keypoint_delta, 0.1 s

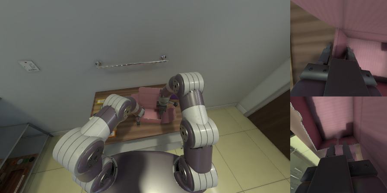R 131 680 446, 0 100 2, 9 -2 100, 27. L -61 723 477, -9 83 54, 98 16 -9, 50. Base. Head 0 48. Camera 754, 0 74 67, 100 0 0

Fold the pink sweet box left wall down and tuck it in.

R501510499499498491500500500 L500500500496500502505501501 B500500500
